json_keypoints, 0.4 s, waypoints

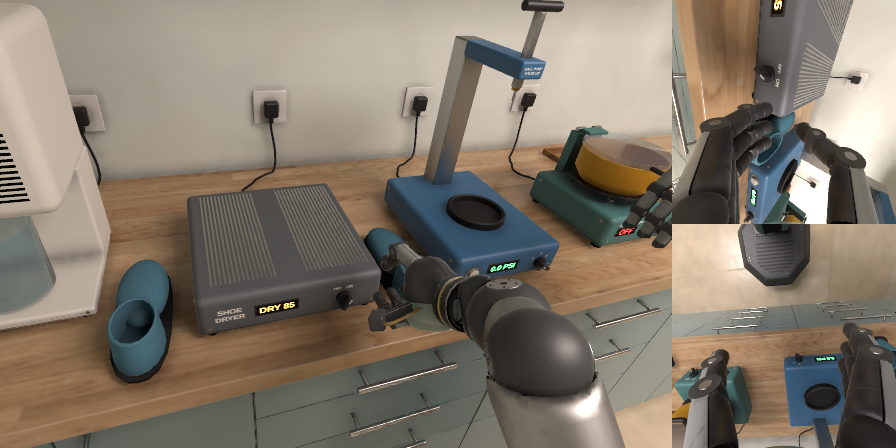R 333 43 236, 0 0 -100, 0 100 0, 126, tips 0 -75 145, 23 74 147, 0 74 147, -23 74 147. L 435 439 119, 85 4 -53, 53 9 84, 27, tips 0 23 145, 23 -22 147, 0 -22 146, -23 -21 146. Camera 48 692 525, 76 -31 -57, -32 -94 8
{"right": {"points": [333.3, 43.2, 355.8, 333.2, -29.9, 235.8, 333.2, 116.2, 235.8], "thumb": [0.0, -75.3, 145.1], "index": [23.0, 73.6, 146.7], "middle": [0.0, 73.6, 146.7], "ring": [-23.0, 73.6, 146.7]}, "left": {"points": [333.7, 434.3, 183.1, 447.4, 441.3, 138.8, 422.8, 436.9, 99.4], "thumb": [0.0, 22.6, 144.9], "index": [23.0, -21.5, 146.6], "middle": [0.0, -21.7, 146.3], "ring": [-23.0, -21.3, 146.4]}}

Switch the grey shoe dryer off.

{"right": {"points": [334.0, 43.1, 355.4, 334.0, -29.9, 235.3, 333.9, 116.2, 235.4]}, "left": {"points": [317.2, 447.3, 155.0, 433.3, 466.0, 121.5, 415.8, 445.1, 82.7], "thumb": [0.0, 23.1, 145.1], "index": [23.0, -21.9, 146.7], "middle": [0.0, -22.1, 146.4], "ring": [-23.0, -21.7, 146.5]}}
